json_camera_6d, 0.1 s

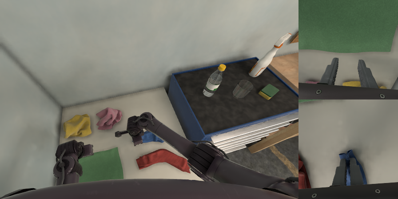R -78 241 829, -3 58 81, -34 -77 54, 6. L -328 283 728, -9 41 91, -97 19 -18, 38. Base. Head 0 54. Camera 1640, 0 -58 -82
{"right": {"position": [-0.078, 0.241, 0.829], "rotation": [-0.941, 0.257, -0.221, -0.337, -0.774, 0.536], "gripper": 0.006}, "left": {"position": [-0.328, 0.283, 0.728], "rotation": [0.246, 0.890, -0.383, -0.965, 0.190, -0.179], "gripper": 0.038}, "base": [0.000, 0.000, 0.000], "head": [-0.001, 0.950]}

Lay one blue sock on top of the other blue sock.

{"right": {"position": [-0.068, 0.228, 0.813], "rotation": [-0.948, 0.191, -0.255, -0.301, -0.799, 0.521], "gripper": 0.007}, "left": {"position": [-0.327, 0.283, 0.728], "rotation": [0.246, 0.891, -0.383, -0.965, 0.189, -0.179], "gripper": 0.038}, "base": [0.000, 0.000, 0.000], "head": [-0.002, 0.950]}
